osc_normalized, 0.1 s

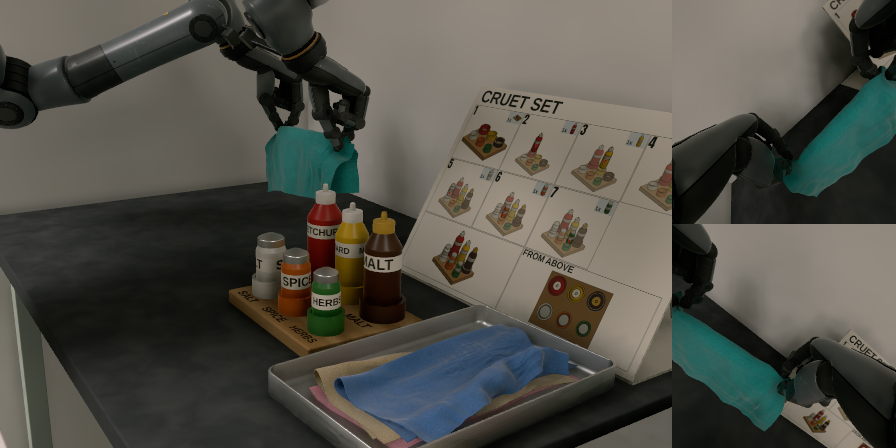R 610 -39 183, 3 0 -100, 100 -4 3, 0, tips 16 50 121, 25 65 124, 6 45 63, -14 43 57. L 628 155 183, 3 1 -100, -99 16 -2, 0, tips 17 -46 121, 25 -58 123, 6 -45 63, -14 -43 56. Base. Camera -42 -975 390, 55 79 -28, 82 -57 1

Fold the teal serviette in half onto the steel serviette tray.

[0.000, 0.002, 0.011, 0.000, 0.000, 0.000, 1.00, 0.000, 0.000, 0.000, 0.000, 0.000, 0.000, 0.000, 0.000, 0.000, 0.000, 0.000, 0.000, 0.001, 0.000, 0.013, -0.001, -0.001, -0.005, 0.99, 0.000, 0.000, 0.000, 0.000, 0.000, 0.000, 0.000, 0.000, 0.000, 0.000, 0.000, 0.000, 0.000, 0.000, 0.000]
